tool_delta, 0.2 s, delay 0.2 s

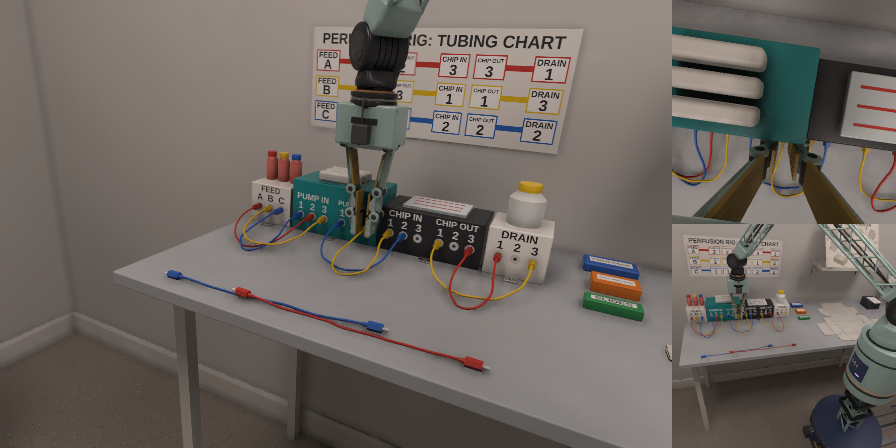R 73 286 861, 0 100 0, 89 0 -45, 18. Base. Camera 343, 2 32 95, 100 -6 0

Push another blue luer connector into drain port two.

R497500494500500500508
